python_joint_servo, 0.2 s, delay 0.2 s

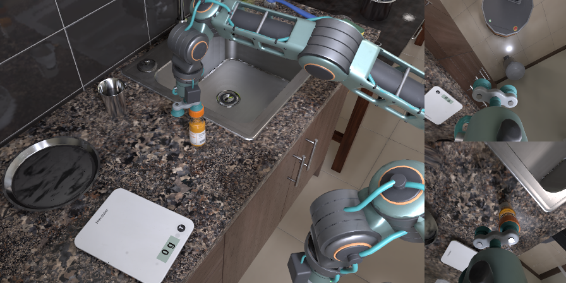R joints 120 17 -47 43 -75 -53 -70, 636 -498 1037, 7 2 -100, -97 -23 -7, 0. L joints 145 -3 53 90 49 -55 6, 488 -10 1097, 0 0 -100, 0 100 0, 40. Torso joints 623. Camera 682 198 1699, -10 -66 -75, -99 15 0
right.servo_j([2.100, 0.290, -0.821, 0.752, -1.309, -0.922, -1.219])
right.gripper.move(0.000)
left.servo_j([2.534, -0.053, 0.930, 1.574, 0.850, -0.959, 0.098])
left.gripper.move(0.040)
torso.move(0.623)

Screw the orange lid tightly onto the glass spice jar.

right.servo_j([2.103, 0.257, -0.862, 0.828, -1.262, -0.837, -1.290])
left.servo_j([2.535, -0.054, 0.929, 1.574, 0.850, -0.960, 0.098])
